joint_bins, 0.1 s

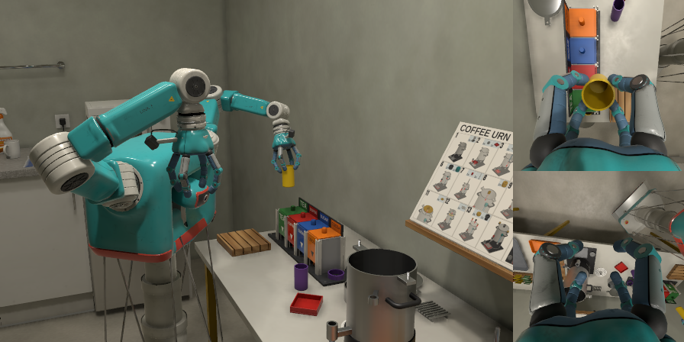R joints 110 99 -69 111 125 -114 -45, 312 -393 478, 0 0 -100, 0 100 0, 60, tips 0 -37 123, 36 0 123, 0 36 123, -36 0 123. L joints 71 128 -70 128 -51 62 -86, 306 427 322, 25 -34 -91, -18 -94 30, 41, tips 0 27 123, 27 0 122, 0 -27 123, -27 0 123. Torso joints 453. Base. Camera 770 -1399 784, -30 92 -24, 95 30 -2

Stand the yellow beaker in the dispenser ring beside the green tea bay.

128 128 128 128 128 128 128 120 128 128 128 128 128 128 128 128 128 128 128 128 128 136 118 119 134 130 108 52 128 128 128 128 128 128 128 128 128 128 128 128 128 128 128 128
